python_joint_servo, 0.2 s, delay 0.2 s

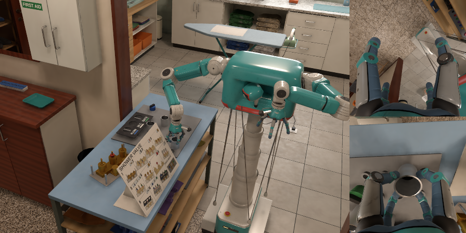R joints 5 69 -32 117 58 -77 85, 298 -417 67, 1 -1 -100, 69 -72 1, 48, tips 0 -30 123, 31 0 123, 0 31 123, -30 0 123. L joints 87 49 -59 110 -79 102 -10, 396 141 390, 0 0 -100, 0 -100 0, 126, tips 0 73 123, 73 0 123, 0 -73 123, -73 0 123. Torso joints 562. Base. Camera 1839 232 1348, -77 -33 -55, -41 91 2
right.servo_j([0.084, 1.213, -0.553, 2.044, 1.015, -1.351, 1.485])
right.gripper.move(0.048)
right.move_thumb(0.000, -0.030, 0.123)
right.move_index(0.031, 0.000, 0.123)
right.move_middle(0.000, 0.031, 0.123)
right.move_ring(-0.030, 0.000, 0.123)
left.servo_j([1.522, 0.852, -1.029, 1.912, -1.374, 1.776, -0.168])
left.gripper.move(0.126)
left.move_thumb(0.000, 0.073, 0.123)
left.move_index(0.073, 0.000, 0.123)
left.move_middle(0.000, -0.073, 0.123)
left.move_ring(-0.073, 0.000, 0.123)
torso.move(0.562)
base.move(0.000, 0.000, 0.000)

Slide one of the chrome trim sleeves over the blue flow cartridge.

right.servo_j([0.067, 1.337, -0.457, 2.026, 1.165, -1.333, 1.385])
right.gripper.move(0.033)
right.move_thumb(0.000, -0.015, 0.116)
right.move_index(0.007, 0.000, 0.114)
right.move_middle(0.000, 0.008, 0.114)
right.move_ring(-0.008, 0.000, 0.113)
left.servo_j([1.522, 0.851, -1.030, 1.912, -1.374, 1.776, -0.167])
